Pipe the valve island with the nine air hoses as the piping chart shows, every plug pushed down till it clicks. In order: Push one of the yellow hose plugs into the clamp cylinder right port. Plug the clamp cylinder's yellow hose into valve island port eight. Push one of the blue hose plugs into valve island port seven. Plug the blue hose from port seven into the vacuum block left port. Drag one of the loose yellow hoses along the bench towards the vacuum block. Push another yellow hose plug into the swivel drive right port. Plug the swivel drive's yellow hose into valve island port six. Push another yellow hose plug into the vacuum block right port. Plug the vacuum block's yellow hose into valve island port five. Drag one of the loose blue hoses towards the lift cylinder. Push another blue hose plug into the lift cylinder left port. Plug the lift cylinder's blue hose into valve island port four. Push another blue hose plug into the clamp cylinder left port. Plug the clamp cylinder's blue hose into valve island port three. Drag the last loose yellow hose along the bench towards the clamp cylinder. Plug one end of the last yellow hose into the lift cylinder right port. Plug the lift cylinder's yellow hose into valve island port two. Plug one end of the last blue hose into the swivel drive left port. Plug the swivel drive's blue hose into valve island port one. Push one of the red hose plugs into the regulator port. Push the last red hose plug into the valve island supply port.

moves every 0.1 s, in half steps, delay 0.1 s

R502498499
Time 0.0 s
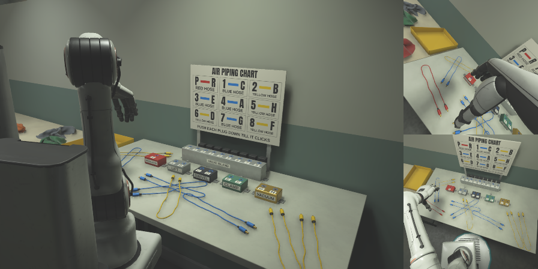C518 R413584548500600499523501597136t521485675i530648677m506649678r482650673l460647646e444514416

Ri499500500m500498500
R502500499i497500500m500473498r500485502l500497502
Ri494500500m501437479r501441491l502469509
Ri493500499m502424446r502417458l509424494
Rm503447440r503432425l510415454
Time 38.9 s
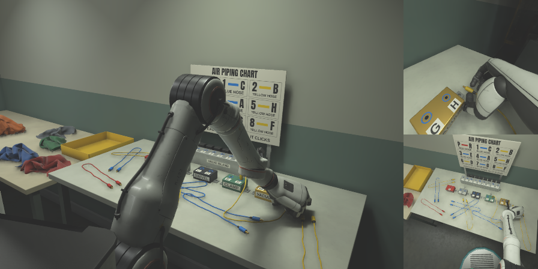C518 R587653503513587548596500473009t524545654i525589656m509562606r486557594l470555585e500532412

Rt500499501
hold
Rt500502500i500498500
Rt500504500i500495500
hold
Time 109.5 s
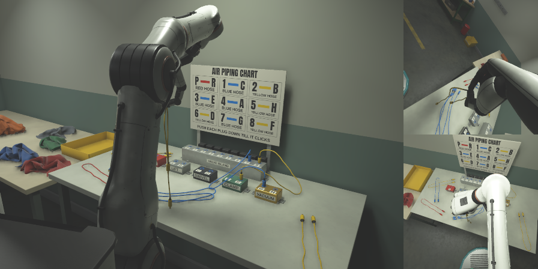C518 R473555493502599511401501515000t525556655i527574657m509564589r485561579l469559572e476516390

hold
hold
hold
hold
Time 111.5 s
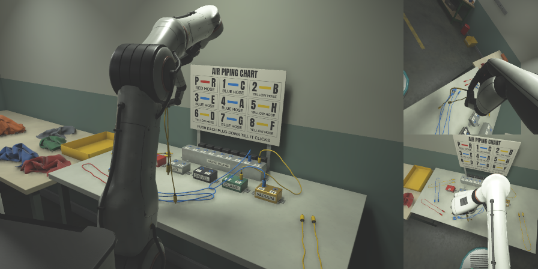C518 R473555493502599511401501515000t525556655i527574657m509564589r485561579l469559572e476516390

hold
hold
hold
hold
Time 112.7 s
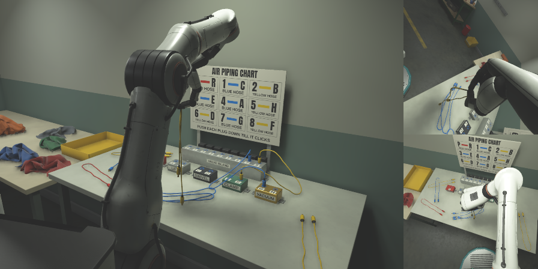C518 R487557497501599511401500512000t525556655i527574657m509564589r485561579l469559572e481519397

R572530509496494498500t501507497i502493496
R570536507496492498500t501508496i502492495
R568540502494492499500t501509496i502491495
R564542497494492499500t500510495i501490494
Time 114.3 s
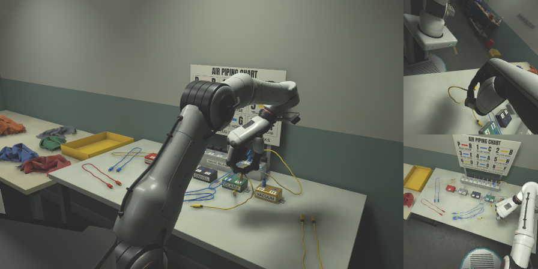C518 R539610479500600496402499480000t525557655i526574657m509564589r486561579l469559572e506536413

R546600417493484495500
R546600411493484495500
R545600407492482496500
R539592412493484495500
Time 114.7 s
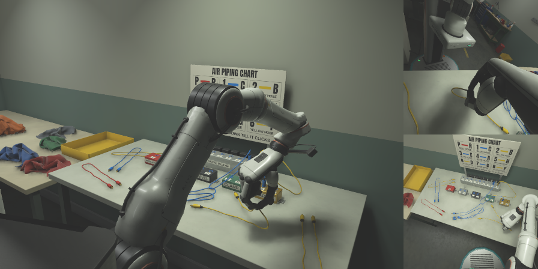C518 R551636457502599490406499466000t525557655i526574657m509564589r486561579l469559572e511537410

R531576424496488495500
R524560434496490495500
R515540455496492495500
R509522472
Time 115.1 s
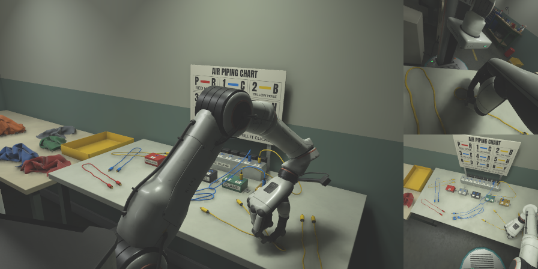C518 R557650443505599487409499459000t525557655i526574657m509564589r486561579l469559572e515538409

R504506489
Rt501509495i502490494
Rt500506497i501493496
R497498500t500505497i501494496
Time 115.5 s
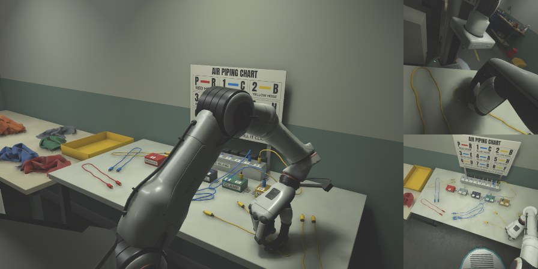C518 R558651442506599487409500459000t525557655i526574657m509564589r486561579l469559572e515538408

hold
hold
R497498500
hold
hold
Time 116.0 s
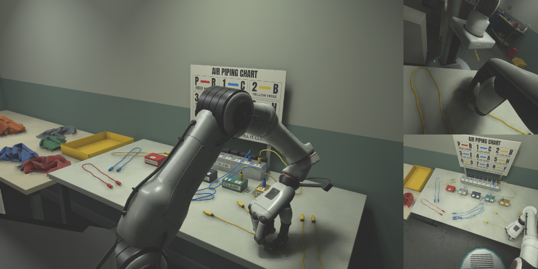C518 R557651442506599487409500459000t525556655i526574657m509564589r486561579l469559572e515538408

hold
Rt500503498i501497497m500500501r500500501l500500501
Rt499492500i499509499m500497505r500499502l502497503
Rt499481501i498519500m500500508r500497507l501498506
Rt499477501i498520500m500499509r500497512l501497510
Ri498517500r500498510
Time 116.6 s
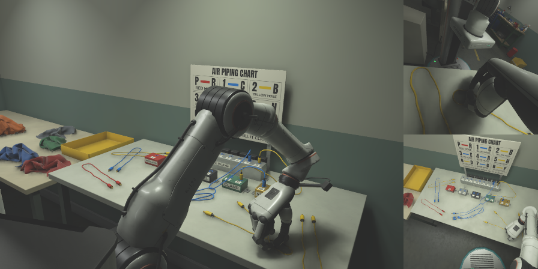C518 R557651442506599487409500459002t524549655i526583656m509562594r486559583l470557575e515538408

Rm499500508r500499506l501499505
Ri499505500m499500506r500500503l500500502
hold
hold
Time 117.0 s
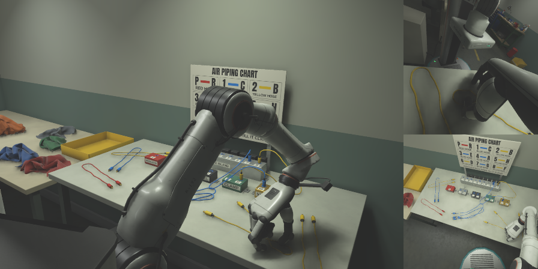C518 R557651442506599487409500459027t523533655i524600656m508562605r486557594l469555584e515538408

hold
hold
Rl501500500
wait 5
R497498500
R497494500
R499488498
R499478498
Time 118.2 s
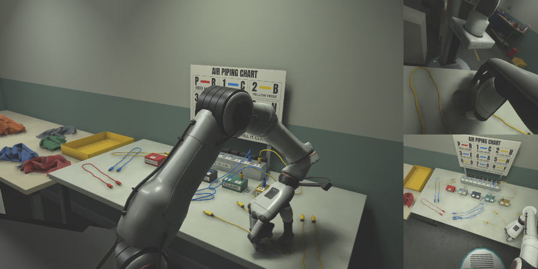C518 R557650442506599487409500459027t523533655i523600656m508562605r486557594l470555584e514537408

R499468498
R499454498
R499440498
R497434497
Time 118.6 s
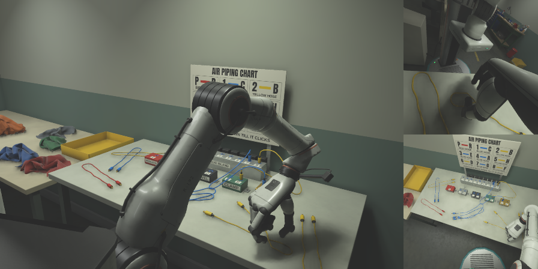C518 R557643442506599487409500459027t523533655i523600656m508562605r486557594l470555584e513535406

R499438498
R499454498
hold
R499496498
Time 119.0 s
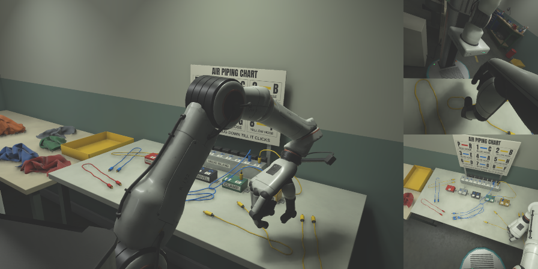C518 R557631442506599488409501459027t523533655i523600656m508562605r486557594l470555584e509532403

hold
hold
hold
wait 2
B501502500
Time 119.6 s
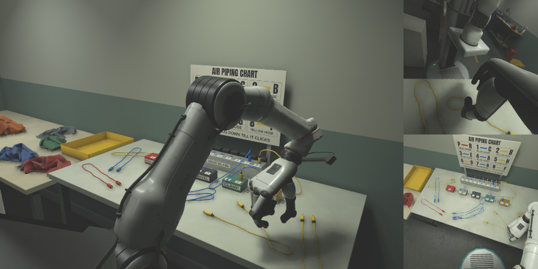C518 R557631442506599487409500459027t523533655i523600656m508562605r486557594l470555584e510532404

B504507500
B507514500
B511522500
B516530500
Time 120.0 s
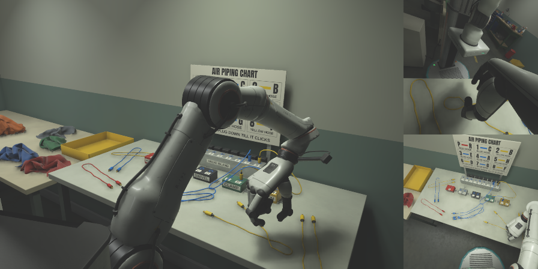C518 R552631446506599487409500459027t523533655i523600656m508562605r486557594l470555584e505532408

B519537499
B522543499
B525548500
B527552500
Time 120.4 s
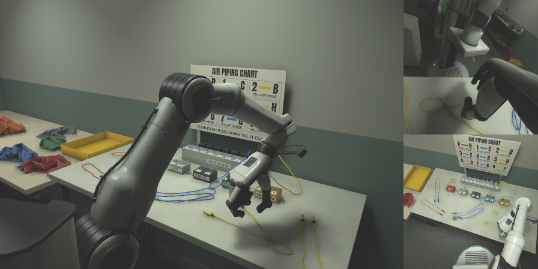C518 R539631457506599487409500459027t523533655i523600656m508562605r486557594l470555584e494532417

B529556499
B531559499
B532562500
B533564500
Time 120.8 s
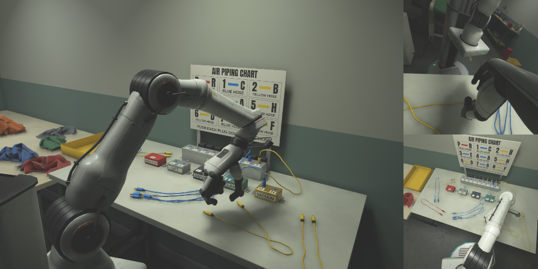C518 R516631478506599487409500459027t523533655i523600656m508562605r486557594l470555584e468532439

B533563499
B532561499
B531560500
B530558500
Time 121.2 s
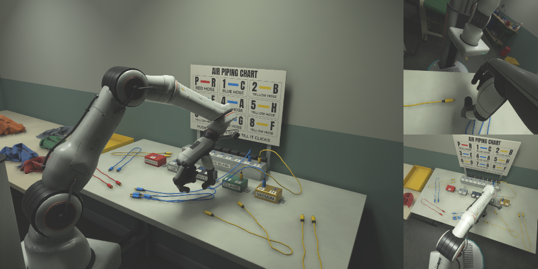C518 R496631495506599487409500459027t523533655i523600656m508562605r486557594l470555584e451532454

B527553499
B525549499
B522543500
B520538500
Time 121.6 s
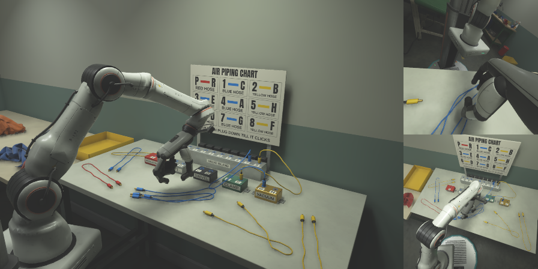C518 R476631511506599487409500459027t523533655i523600656m508562605r486557594l470555584e431532471

B516531500
B512524499
B508516499
B505509500
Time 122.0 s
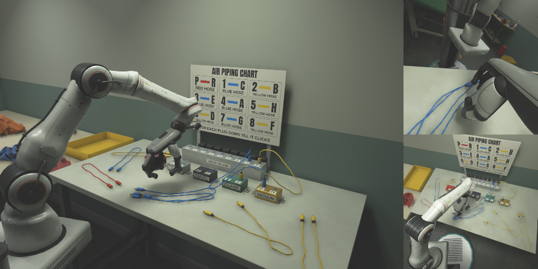C518 R466631521506599487409500459027t523533655i523600656m508562605r486557594l470555584e419532482

hold
hold
hold
hold
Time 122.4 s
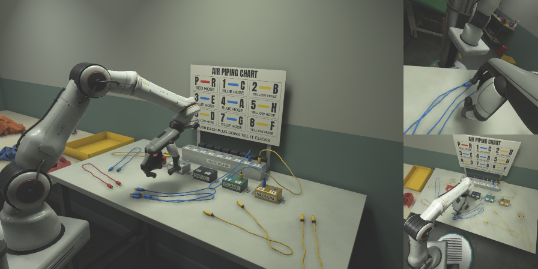C518 R465631522506599487409500459027t523533655i523600656m508562605r486557594l470555584e417532484

hold
R505498496502506499500t501507499i501495500
R511500494500516497500i501489500
R522500489503530495500
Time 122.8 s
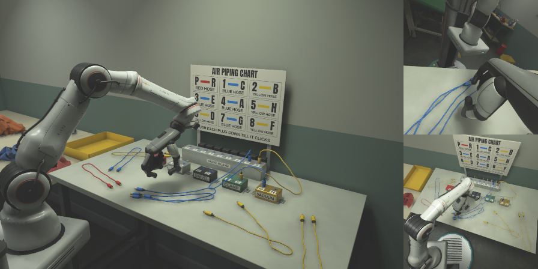C518 R465631521506599487407501462022t524536655i524597656m508562605r486557594l470555584e417532483

R533502486505542493500t500502500i500495500
R543500483505552491500i500497500
R547502482505560491500t500501501
R549502481506562492500t500503500
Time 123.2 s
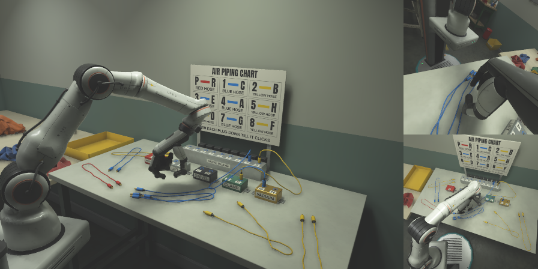C518 R473632519507599487400507495015t524540654i525590657m508562605r486557594l470555584e421532479

R550502479505562493500t500505500
R552502481505562493500t500502499i501496499r500500499
R552502481505560496500t500501500i500499500r500499500
R552502481505560496500t500501500i500497499r500500499
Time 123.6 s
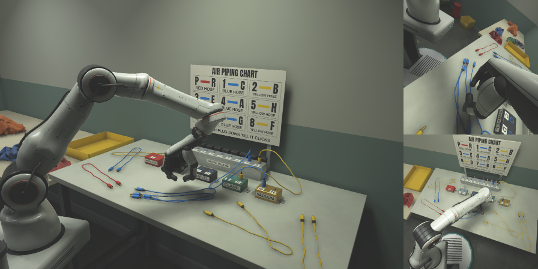C518 R486633514504599486412510546010t524543654i525588657m508562605r486557594l470555584e427533471

R552502481504560499500i500501500r500500501
R552502481504560499500r500501500
R552502481506558501500r500500501
R550502479504558502500r500500499
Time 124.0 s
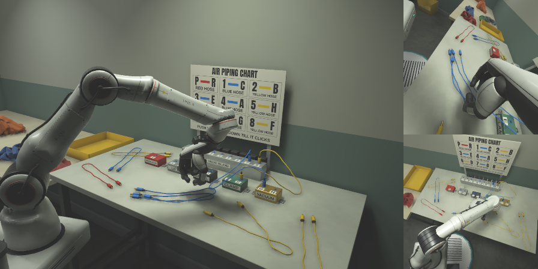C518 R496634511498599488437508577010t524544655i525589657m508562605r486557594l470555584e430533466

R552502481505558503500r500499500
R552502481505558503500
R550502479507558505500
R549502478508554506500
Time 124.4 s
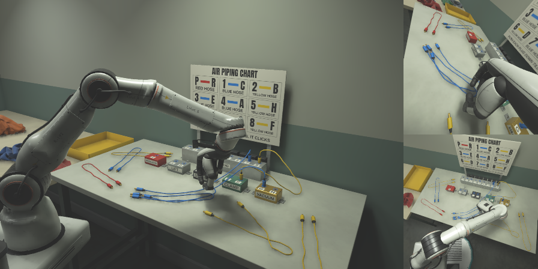C518 R507635507489599494476504597010t524545654i525589657m508562605r486557594l470555584e432534460

R550504479506554508500r500501500
R550504479506554508500
R550504479508554509500
R552504478509554511500
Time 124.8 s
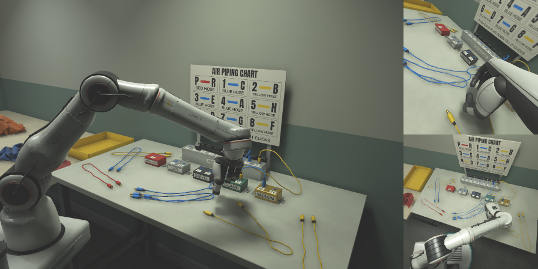C518 R519636503480598506522498598010t524545654i525589657m508562605r486557594l470555584e435536454

R552504478510554510500
R549502478510552510500
R549502478509552511500
R548504479510550512500
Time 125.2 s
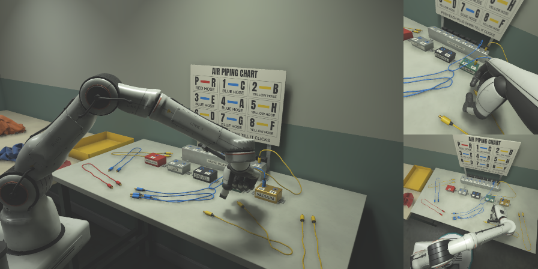C518 R529637500476595521554496584010t524545654i525589657m508562605r486557594l470555584e436537451

R548506479512550511500
R545506479512548511500
R542506479510544510500
R534506485509534508500
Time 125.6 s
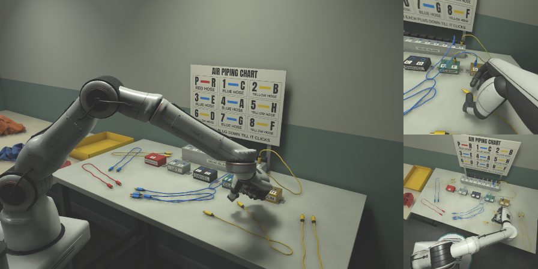C518 R540638496476590537581497559010t524545654i525589657m508562605r486557594l470555584e438538448

R522508492507524505500
R512518495503514503500
R504528499501506504500
R500526500
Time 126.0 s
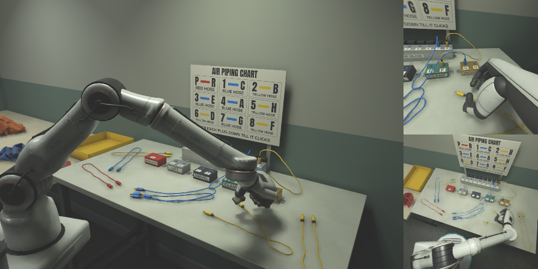C518 R545641494478587544589499546010t524545654i525589657m508562605r486557594l470555584e439539447

R498516501498500501500
R497506500
hold
hold
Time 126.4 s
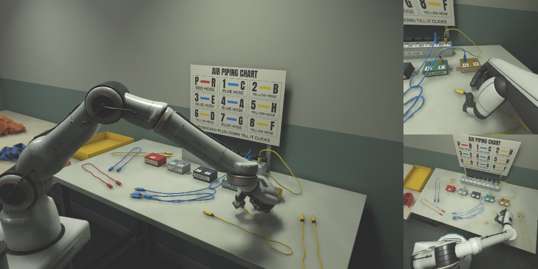C518 R545645494477587544589500545010t524545654i525589657m508562605r486557594l470555584e441541447

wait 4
R493510514502500499500
R489520527
R486526530
R486522524
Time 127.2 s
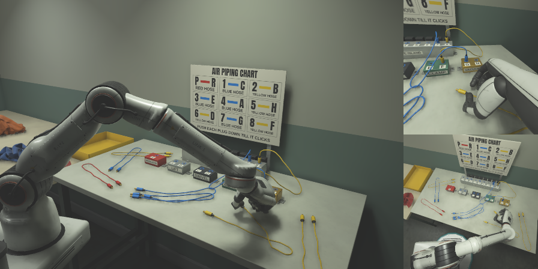C518 R543648498477587545589500546010t524545654i525589657m508562605r486557594l470555584e442542449

R488516520
R490508516
R494506508
R497504500
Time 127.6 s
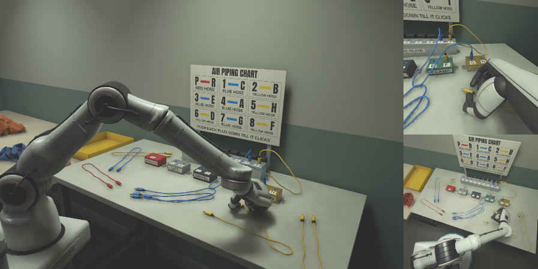C518 R542651502477587545589500546010t524545654i525589657m508562605r486557594l470555584e442542450

R499506498
R500508500
hold
R497506500i499500500
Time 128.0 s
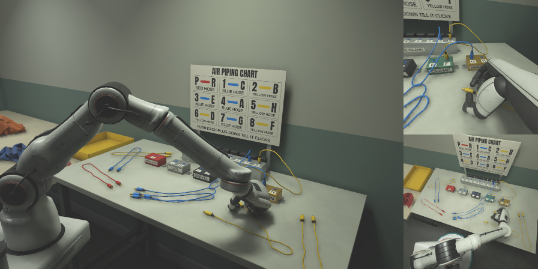C518 R542652502478587545589500545009t525545654i525589656m508562605r486557594l470555584e442542450

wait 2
Rt499504501i500496501
hold
Ri501495500
Rt499503500i501495500
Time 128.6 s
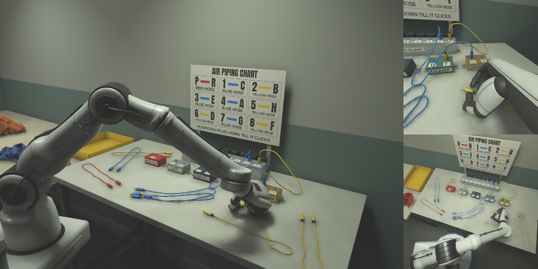C518 R542652502478587545589500545005t526547655i525586657m508562605r486557594l470555584e442542450

Ri501495500
Rt498503500i500495500
Rt498503500i500495500
Rt499501499i500498499r500500499
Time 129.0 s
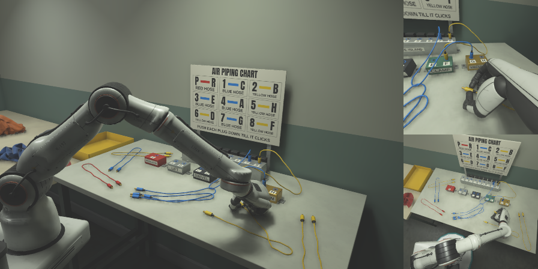C518 R542652501478587545589500545000t526550654i526581657m508562605r486557594l470555584e442542450

Rt500507496i501492495m500500496r500500496l500501497
Rt501513493i503487492l501500496
Rt501514494i503487493m500500495r500500496l501501496
Rt500515494i502486493m500500495r500500496l501501496
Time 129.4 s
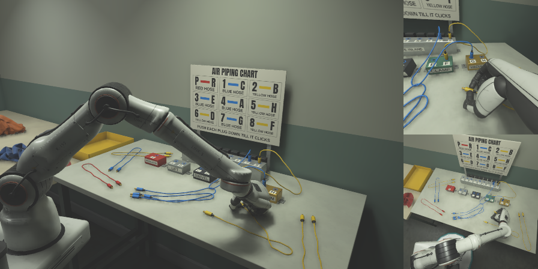C518 R542653501478587545589500545000t526551653i527579655m509562601r486557590l470556581e442542450

Rr500500496
Rt501515494m501500496r500501496l500501497
Rm500500496r500501496l500501497
hold
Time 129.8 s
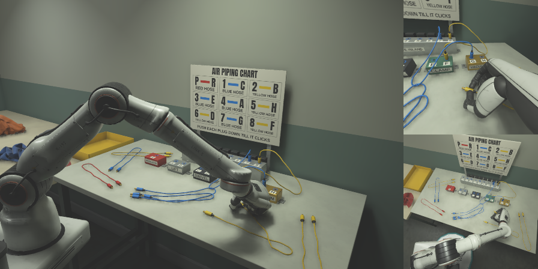C518 R542653501478587545589500545000t526551653i526578656m509562596r486558585l470557577e442542450

R497496503m500500496r499501496l500501497
R497484503502500499500
R497468503502500496500t501513494i502488493m500501497r499501497l500501498
R495450504499496493500t501508497i502492496m500501497r500502498l500501498
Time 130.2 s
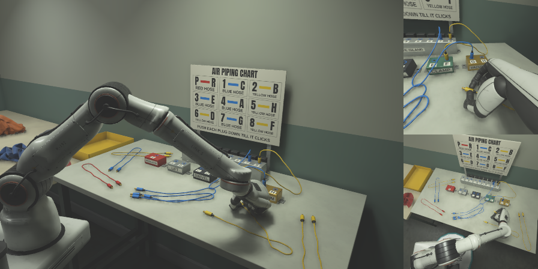C518 R541652502478587545589499545000t525552654i526579656m509562591r486559581l469558574e442542450

R490450510497488487500t500505498i501494498m500502498r500502498
R487460521496478483500t500507497i501493497r500502499
R483470532495468478500t501509496i502492495
R482470541496460473500t501507497i502493496
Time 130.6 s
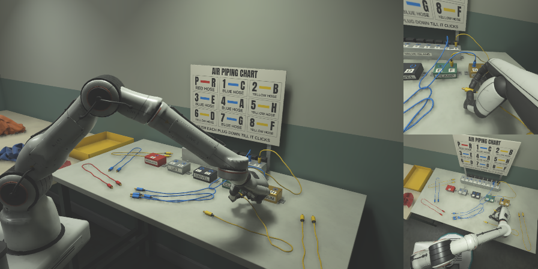C518 R540642504482589542585492553000t525551654i526579657m509564589r486560579l469560572e437537450

R476470546495454468500t501508496i501492495
R474470547493454467500t501510496i501490495
R476472546496456467500t502512495i502489494
R474472547498454466500t502513494i503487493
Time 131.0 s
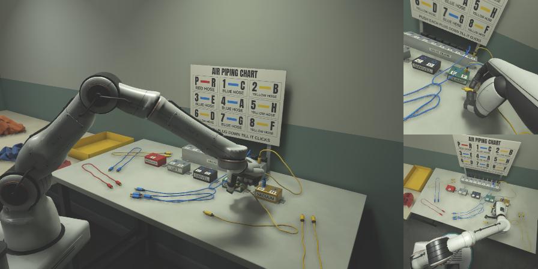C518 R536637513492594533560479577000t525551654i526579656m509564589r486561579l469560572e435536453

R473476543499454467500t502515493i503486492
R473476546501456466500
R473478543501456466500t502516493i502485492
R473480543501456466500
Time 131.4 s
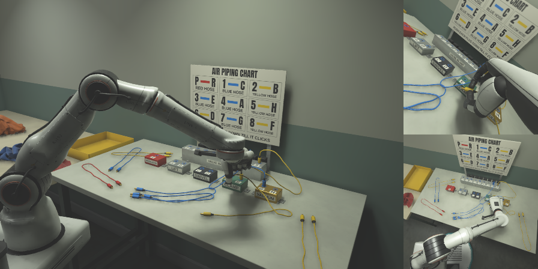C518 R532631523507595530523469592000t525552654i527579656m509564589r486561579l469560572e434535456

R475482542502458465500
R475484542505458465500
R472484541505458465500
R473488540506460467500
